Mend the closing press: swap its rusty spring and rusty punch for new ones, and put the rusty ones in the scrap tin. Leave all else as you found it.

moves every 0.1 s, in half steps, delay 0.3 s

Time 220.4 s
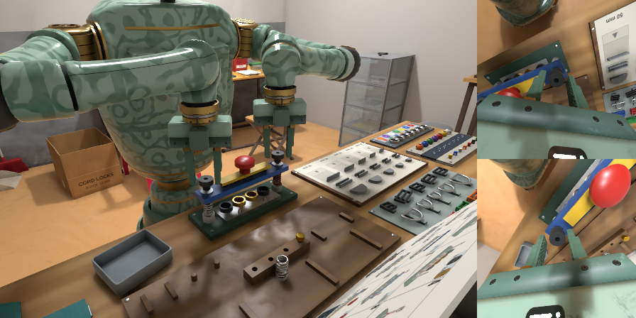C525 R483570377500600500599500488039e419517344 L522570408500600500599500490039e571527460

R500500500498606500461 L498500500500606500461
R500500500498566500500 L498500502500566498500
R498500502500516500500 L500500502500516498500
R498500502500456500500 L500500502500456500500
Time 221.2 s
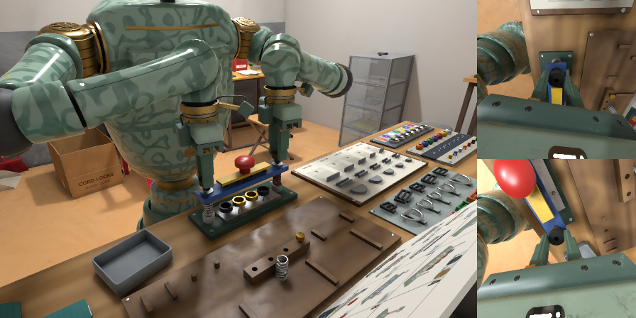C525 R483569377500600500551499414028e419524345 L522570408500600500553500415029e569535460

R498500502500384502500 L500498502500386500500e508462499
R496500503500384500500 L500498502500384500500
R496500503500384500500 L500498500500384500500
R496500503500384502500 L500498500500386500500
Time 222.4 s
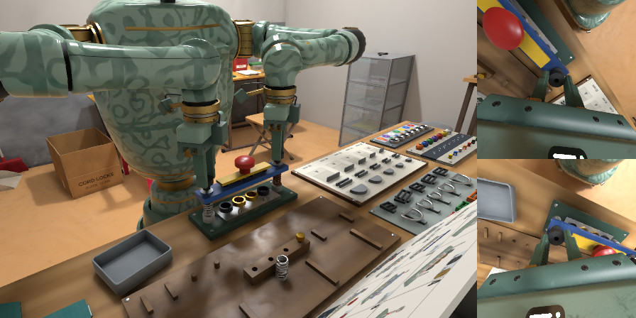C525 R483569377501600500511500599028e420505344 L522570408500600500509500600029e573511459

R494500501500386502500 L500496502500386500500e498468500
R496498501500386502500 L500496502500386500500
R496498501500384502500 L500494502500386500500
R496496499500384502500 L500494502500386500500
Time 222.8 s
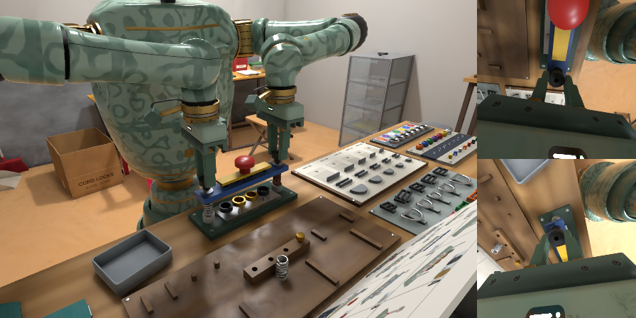C525 R483569377501600500442501581028e421501344 L522570408499600500441499581029e572505459

R496496499500384502500 L500492502500386500500
R496496501500386502500 L498492500500386500500
R496496501500386502500 L498494500500386500500
R496496501500386500500 L498496500500386500500
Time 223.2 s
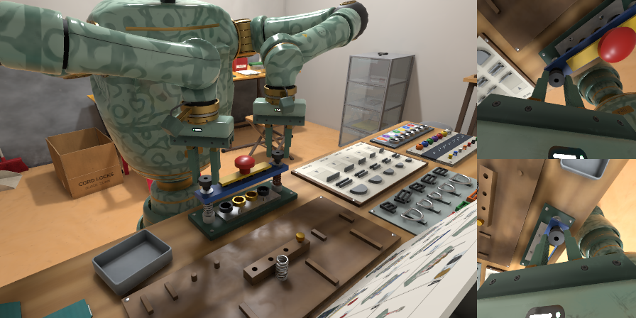C525 R483569377501600500401501512028e421496345 L522570408499600500401499511029e571498458

R498498500502392500500 L498496500500394500500
R498498500500432502500 L498496502500432500500e494480501
R498498500500474502500
hold
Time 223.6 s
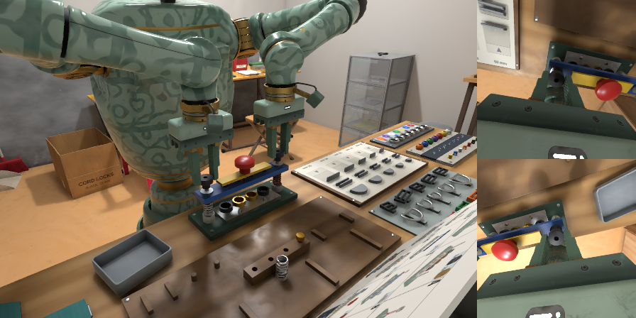C525 R483568377500600500424500434028e422492346 L522569408500600500425500433029e569489457

hold
hold
hold
hold
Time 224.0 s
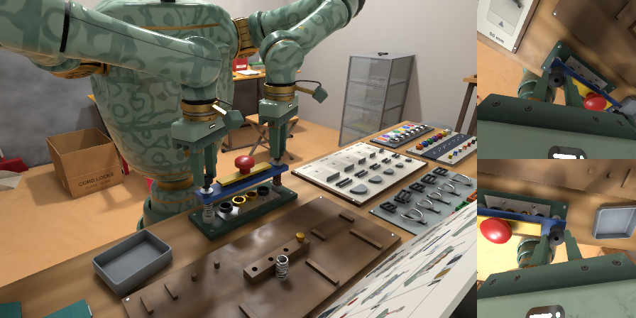C525 R483568377500600500448500415028e422491346 L522569408500600500448500414029e568487457

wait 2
R498484500 L498486500
R497470496500504500500 L500474498
R501468480498514500500 L509476489500506500500
R507480461498524500500 L521492475500514500500
R508492444500532500500 L538516452500526500500
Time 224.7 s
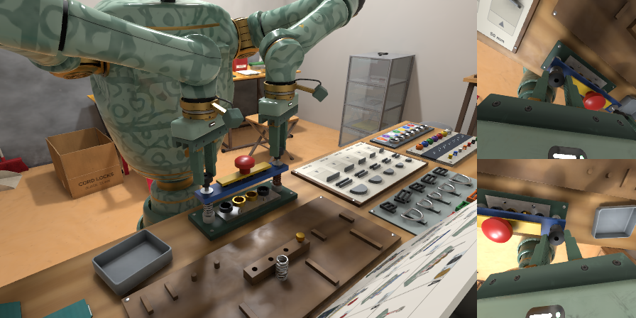C525 R483565377500600500447500415028e421489347 L522566408500600500448500415029e567485458

R509498434500538500500 L550536437500536500500
R509506432500540500500 L553554430500538498500
R509514434500540500500 L551564434498536498500
R509526434498540500500 L539570450498528498500
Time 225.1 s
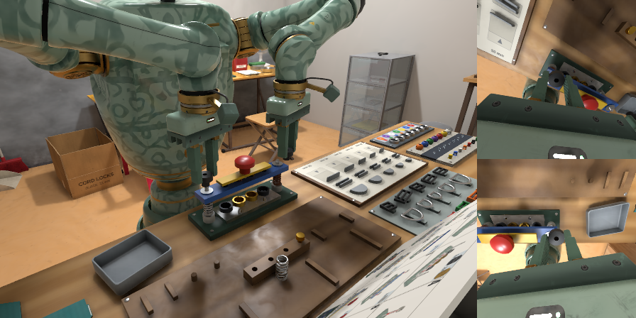C525 R484563366500600500430500429028e418489346 L529569399499600501434500425029e568491455

R509536434498540500500 L524568470498518498500
R509544434498540500500 L510558486
R509548434498540498500 L503546495
R509550434498538498500 L500532500
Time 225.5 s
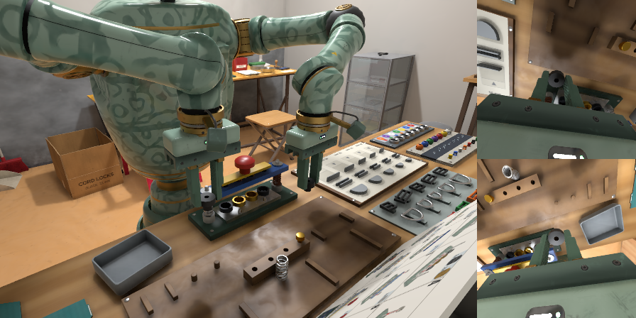C525 R486568352499600501412500452028e418493345 L537583388500600501420500440029e567504450

R507552436500538500500 L498520502
R507550447500532500500 L498508500
R507548463498524498500
R503542481498512498500
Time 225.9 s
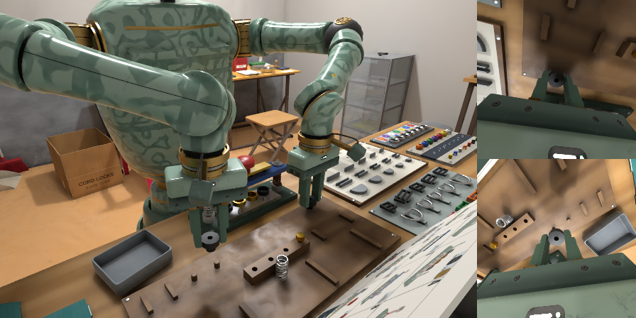C525 R488579338499600501402500479028e420501344 L537590387500600500420500440029e566509449

R501536494 L500498502
R500524500
R500514502500500500516 L500500502500500500515
hold
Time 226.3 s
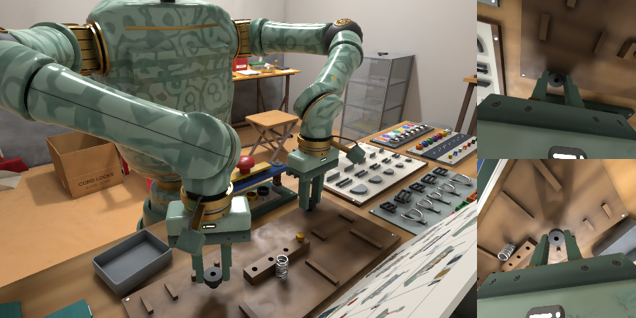C525 R489588332500600500400500490028e423507344 L537591387500600500420500440029e566510449

R498502502
hold
R498498502 L498496500
R500486502 L498486500
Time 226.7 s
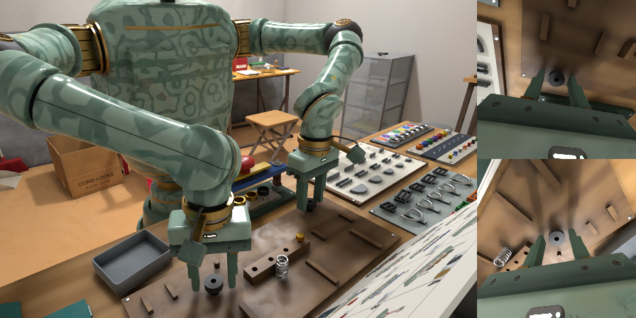C525 R489590332500600500400500491044e423509344 L537591387500600500420500440044e566510449

R500470500500500500492 L498474500
R500448500 L498450502
R500434500 L492430503500500500518
R498442500 L477418505
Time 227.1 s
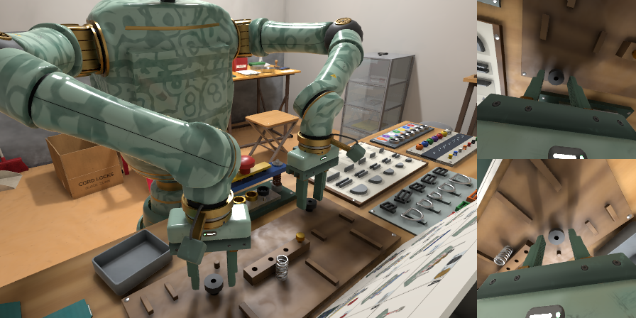C525 R489589332500600500400500490044e423508344 L537589387500600500420500440044e566509449

R498460502 L456416506
R500480500 L433420509
R500492500 L417430514
L407452517
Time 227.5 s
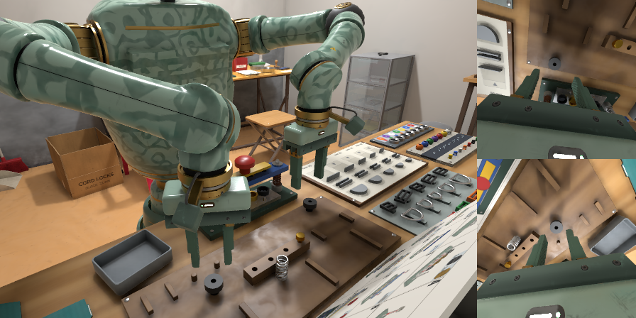C525 R489576332500600501400500491036e421501344 L533572388500600500420500440062e566498450

L405474517
L413490514
L425496512
L445500510
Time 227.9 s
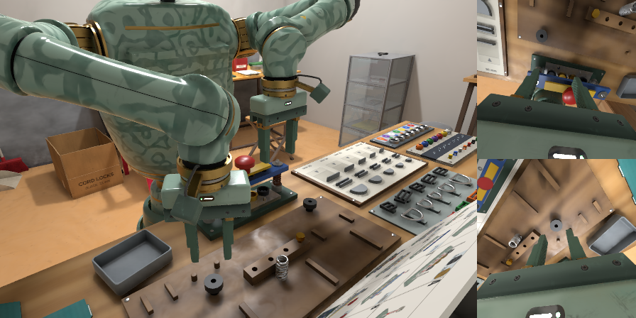C525 R489576332500600501400500490036e421500344 L514562391501600500420500440062e559488445

L467500507
L484500504
hold
hold
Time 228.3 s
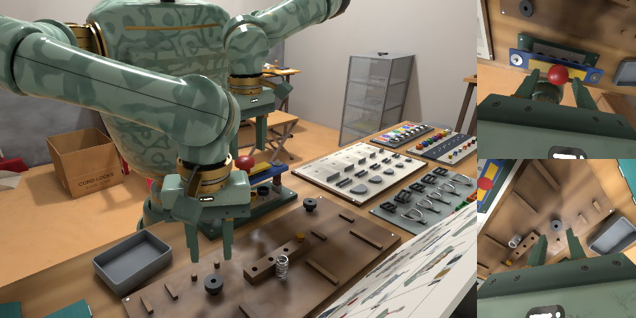C525 R489576332500600501400500490036e421500344 L502562393501600500420501440062e553485440

hold
L502500500
L502502500
L502508500
L500514500
L500522502
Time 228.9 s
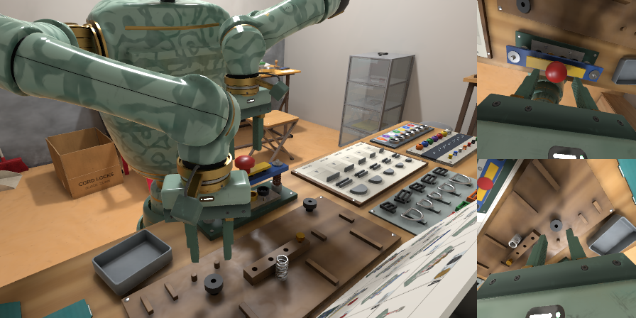C525 R489576332500600501400500490036e421500344 L502562393500600500420500440062e553485440

L500528502
L500524502
L500516500
L498508500
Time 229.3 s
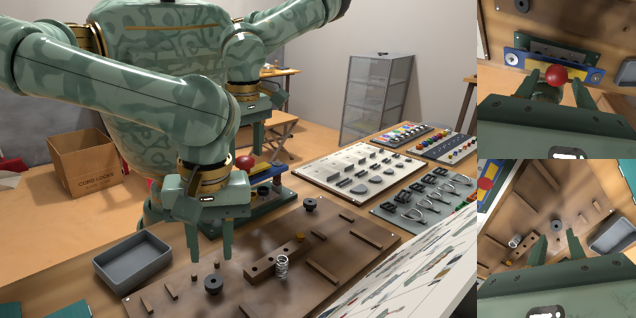C525 R489576332500600501400500491036e421500344 L502565393500600500420500440062e553487440

hold
hold
L500498502500500500460
L500498502500500500460
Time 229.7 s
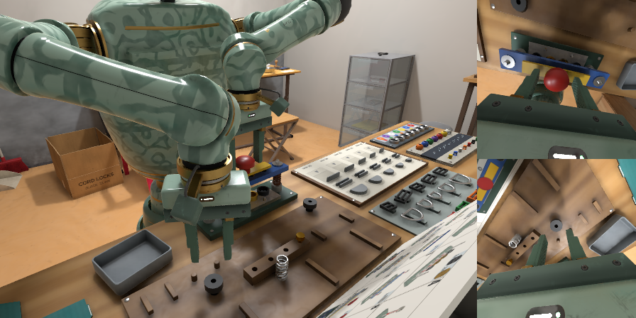C525 R489576332500600501400500491036e421500344 L502569393500600500420500440062e553490439

L500498500500500500460
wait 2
L498500502498500500460
L498500502498500500490
L500500502500500500490
L500498500500500502490
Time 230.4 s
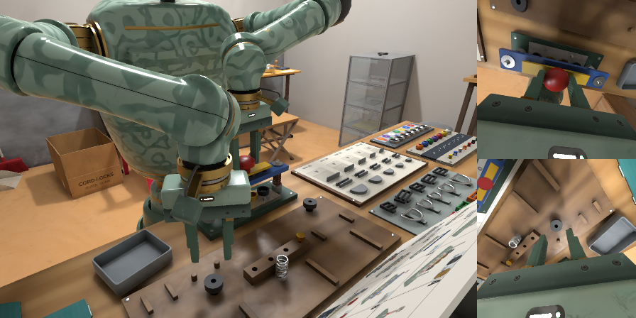C525 R489576332500600501400500491036e421500344 L502569393500600500420500440042e553490439

L500484500
R501496504 L498464502
R504484514498498500500 L500442502
R510472527 L503430504
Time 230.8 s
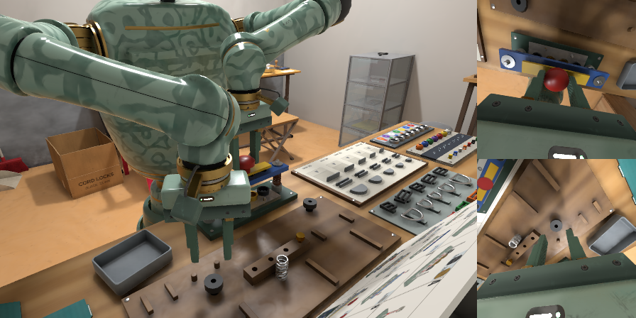C525 R489576332500600501400500491036e421500344 L502568393500600500420500440042e553489439

R521470550500496500500 L518446514
R530474571500494500500 L536472529
R538484588500494500500 L561492548
R542494597500494500500 L579496560
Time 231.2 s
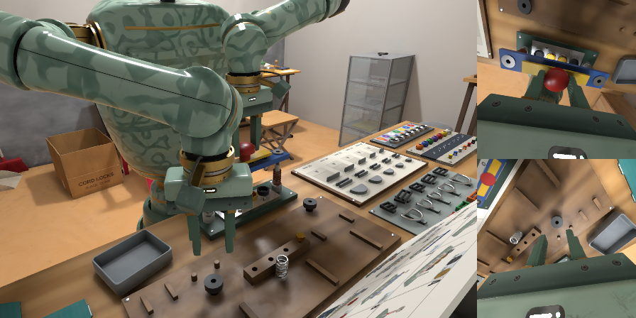C525 R490572336500600500401500489036e422498345 L503557394500600500420500440042e554482443

R542498601500492500500 L588496568
R542498599500492500500 L593496570
R542498597502492500500 L593498572
R542500599502492500500 L593498572e549526606
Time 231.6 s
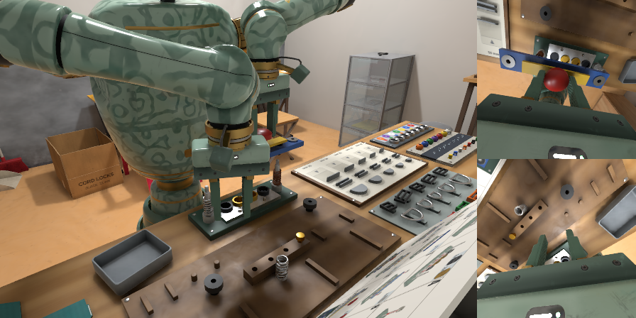C525 R499570354500600500401500485036e431496347 L517556404499600500420499440042e566482458

R540500599500492500500 L593496570e542528611
R542498599500492498500 L593496570e530526611
R542498597502492498500 L593498572e520526612
R542498597502492500500 L593498570
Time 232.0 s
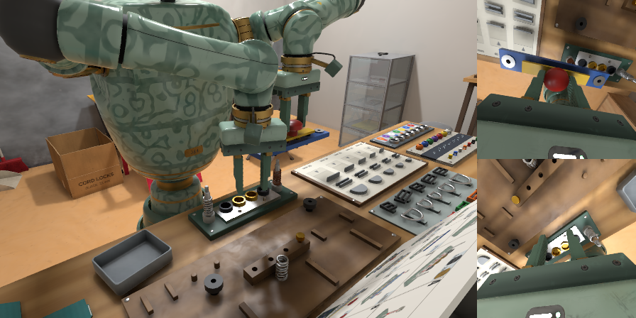C525 R507570372499600500402499480036e441496351 L534556417499600500420499440042e575485475

R539498591500494500500 L588496566
R534498582500494500500 L579496562
R522498559 L559496546
R513500537 L538496529
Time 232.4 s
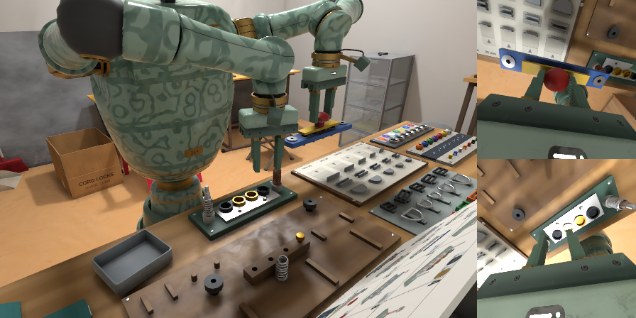C525 R517569395500600500404500473036e459497362 L556556433499600500420499440042e580493504

R506500515502498498500 L518496512
L505496503
hold
hold
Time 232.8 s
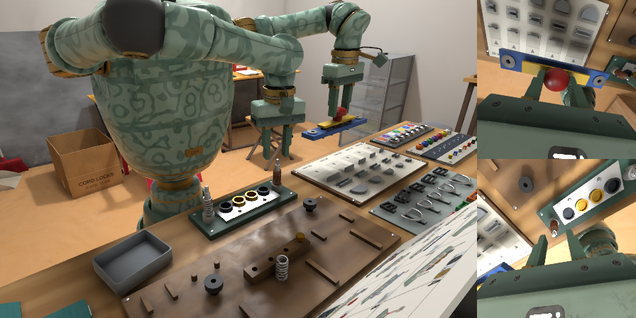C525 R522569406499600500404499472036e464497367 L566556441499600500420499440042e579497513

R500500500
R502504500
R502514500
R500524500
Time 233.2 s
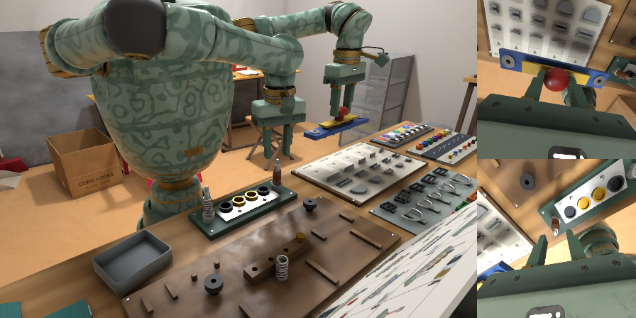C525 R522570407500600501404500471036e464498367 L567556441500600500420500440042e579497513

R498540500
R498552500
R498546500
R498530500
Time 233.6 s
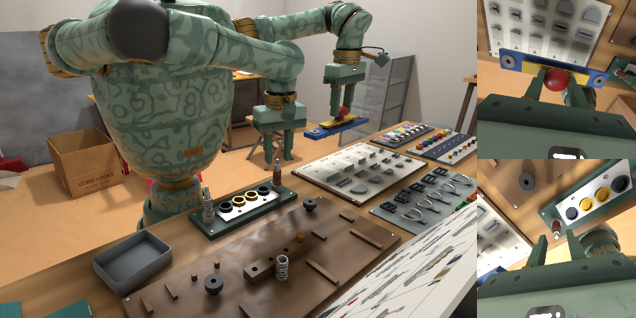C525 R523573406500600500404500471036e465499367 L567556441500600500420500440042e579497513

R498514502
hold
hold
R498498500500500500464
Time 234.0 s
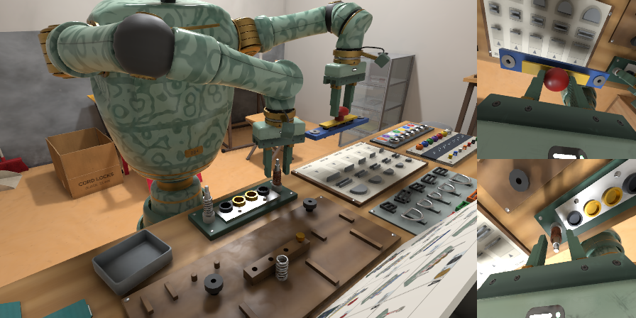C525 R523582406500600500404500471036e466505368 L567556441500600500420500440042e579497513

hold
hold
hold
R500496500
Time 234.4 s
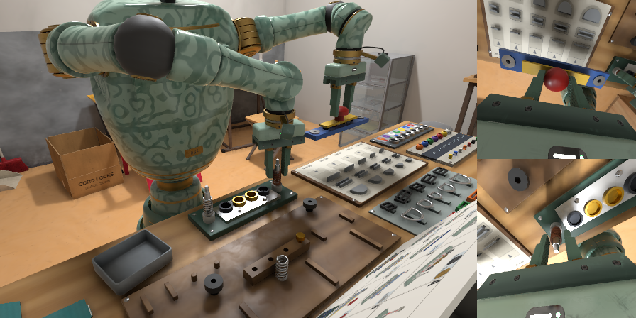C525 R523582406500600501404500471018e466506368 L567556441500600500420500440042e579497513

R500486500
R498472500
R498448500
R498428500
R498420500
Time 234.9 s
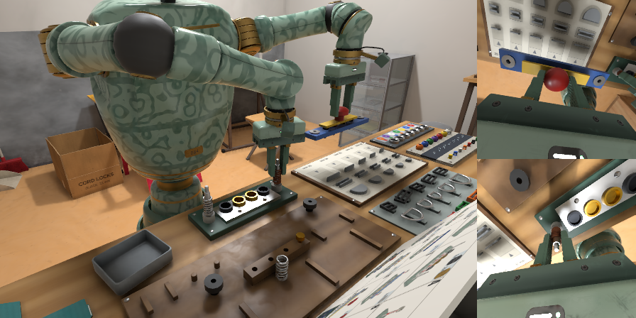C525 R523581406500600500404500471018e466505368 L567556441500600500420500440042e579497513

R496424499
R489446491
R477470483
R457486468
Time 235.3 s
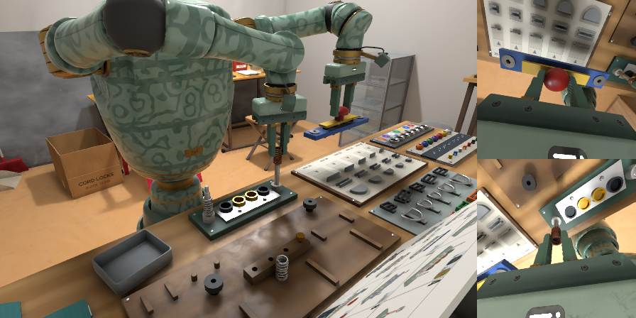C525 R522564406500600501404500471018e463494367 L567556441500600500420500440042e579497513

R441494454
R429498443
R423500438498500502500
R418500437
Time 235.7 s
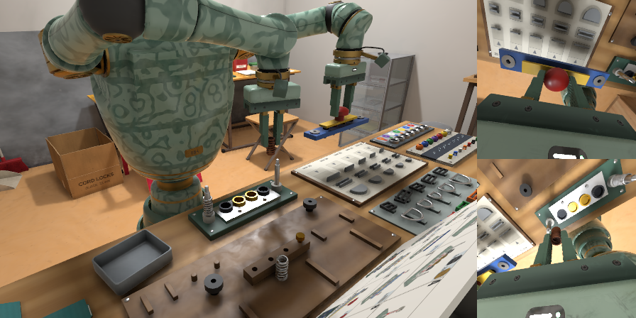C525 R515560400501600501404501471018e455491361 L567556441499600500420499440042e579497513

R421500438
R421500438
R420500436
R420508436
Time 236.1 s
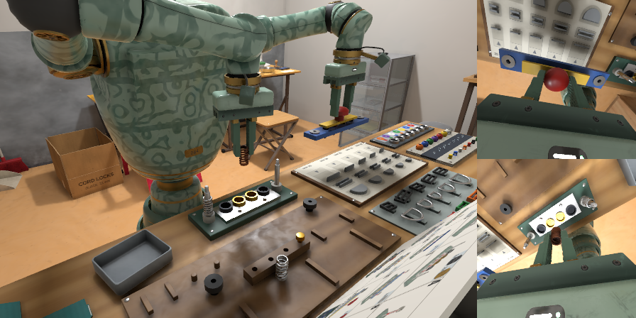C525 R498560387500600500404500471018e438489351 L567556441499600500420499440042e579497513

R418520437
R418534437
R421542438
R421548438
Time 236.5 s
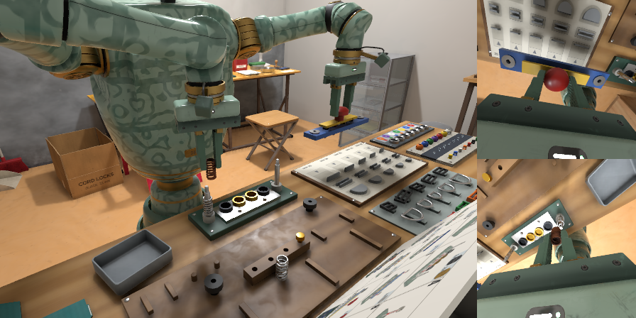C525 R482562374500600500404500471018e418490346 L567556441500600500420499440042e579497513

R423550438
R428548443
R437542450
R453532464
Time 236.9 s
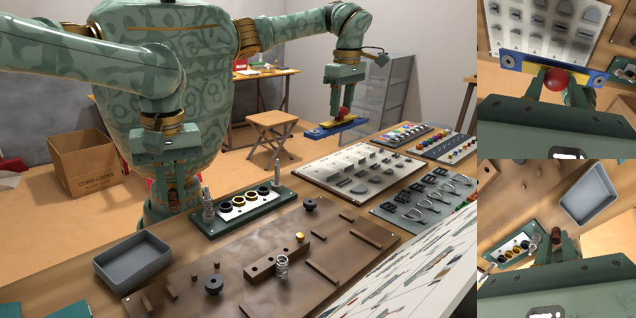C525 R465572361500600500404500471018e398496345 L567556441500600500420499440042e579497513

R471520478
R486508490
hold
hold
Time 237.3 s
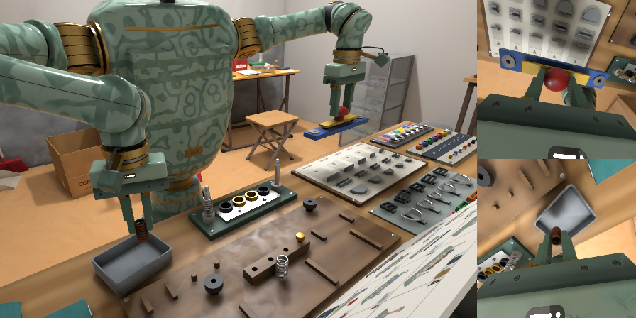C525 R456579353500600500404500471018e389500346 L567556441500600500420500440042e579497513

hold
R498500502
R496504503
R496510501
R498516500
R500528500
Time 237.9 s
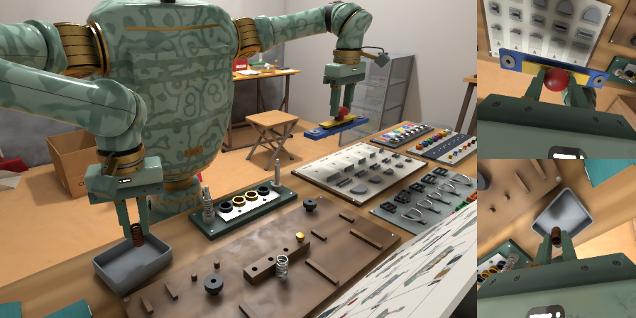C525 R455580352500600500404499471018e387500346 L567556441500600500420500440042e579497513

R500536502
R500532502500500498500
R498522502500500498513
hold
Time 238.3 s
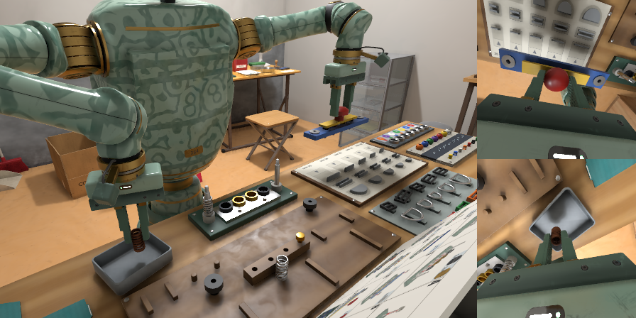C525 R454585352499600500404499471018e389503346 L567556441500600500420500440042e579497513

R498502500
hold
R500496500
R500484500
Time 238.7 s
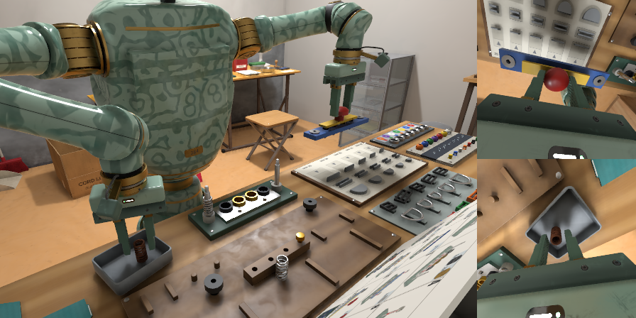C525 R454589352500600500404500471031e389505346 L567556441500600500420500440042e579497513

R500470500
R500458502
R504454501500500500511
R523470495500502500500
R545488490500506500500
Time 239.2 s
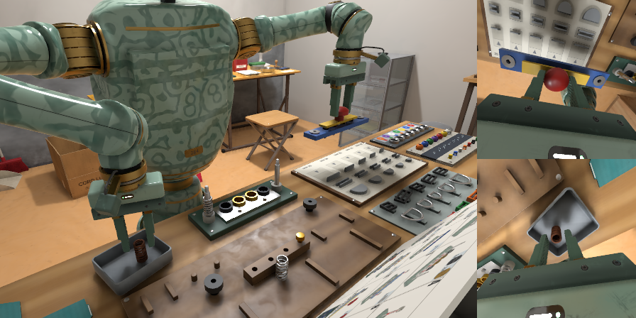C525 R454585352500600500404500471031e388502346 L567556441500600500420500440042e579497513

R570498484500508500500
R590500481500510500500
R600500480500512500500
R604498479500512500500
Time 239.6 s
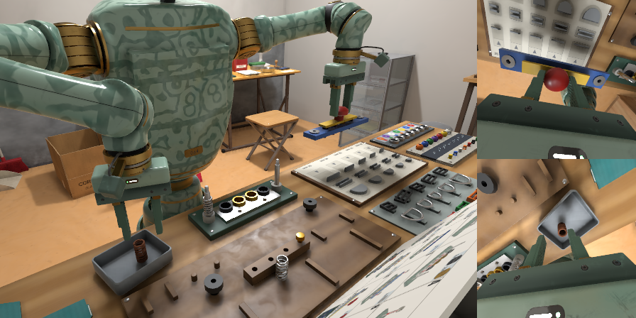C525 R459580351500600500404500473042e392500345 L567556441500600500420500440042e579497513

R604498479500512500500
R606500477500512498500
R606500477500512498500
R604500477500512498500
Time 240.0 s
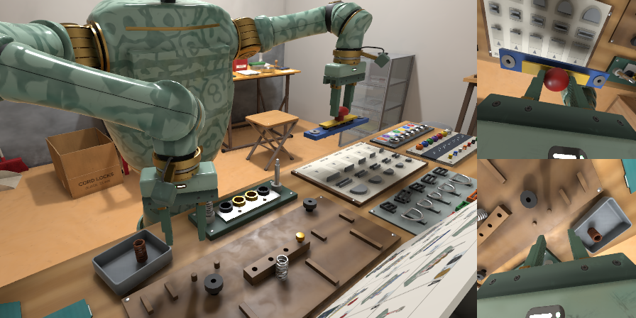C525 R482580346499600500402499481042e417501344 L567556441500600500420500440042e579497513

R598500480498512498500
R586500482498510498500
R565498485498508498500
R539500491
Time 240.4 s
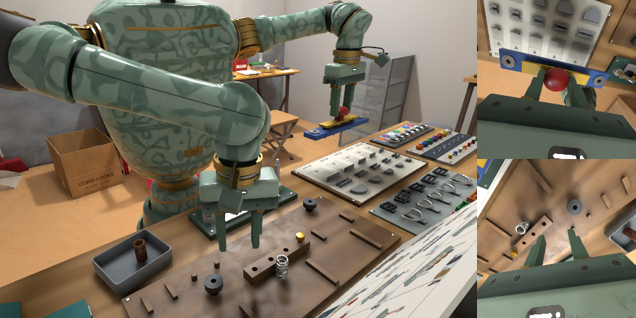C525 R504580341499600501400499490042e438505349 L567556441500600500420500440042e579497513

R518498496
R504498497
hold
hold
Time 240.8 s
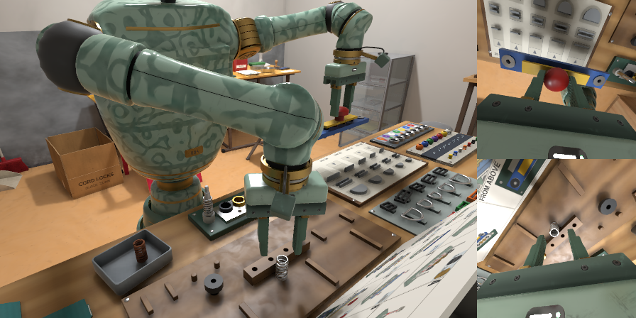C525 R516580338499600500400500495042e449507354 L567556441500600500420500440042e579497513

R496502501
R496504503
R496508503500502500500
R498514500
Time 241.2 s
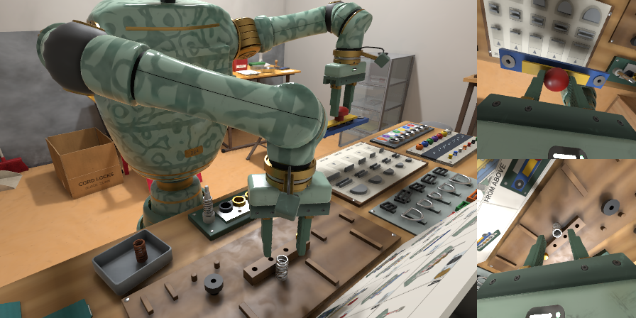C525 R517580338500600500400500495042e448507354 L567556441500600500420500440042e579497513

R498524500
R498532502
R498528502
R498520500
